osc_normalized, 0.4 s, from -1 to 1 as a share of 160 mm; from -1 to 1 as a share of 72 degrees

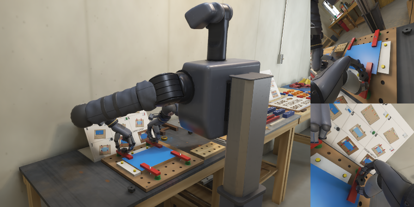R 473 -2 52, 0 -1 -100, 100 9 0, 34, tips 13 22 124, 23 71 125, 6 70 125, -10 42 56, -22 42 51. L 448 197 51, 0 0 -100, 67 74 0, 34, tips 14 -22 124, 24 -70 125, 5 -70 126, -10 -42 56, -22 -42 50. Base. Camera -647 763 628, 79 -55 -26, -57 -82 0

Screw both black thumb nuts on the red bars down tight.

[-0.005, -0.001, 0.002, 0.001, -0.001, 0.562, 0.26, 0.008, -0.005, 0.000, 0.000, 0.000, 0.000, 0.000, 0.007, 0.000, 0.001, -0.007, 0.037, 0.000, -0.012, 0.030, 0.002, 0.000, 0.001, 0.003, -0.002, 0.622, 0.26, 0.000, 0.000, 0.000, -0.005, -0.015, 0.000, 0.006, -0.007, 0.000, 0.002, 0.012, 0.050, 0.003, 0.013, 0.035, 0.000, 0.000, 0.000]
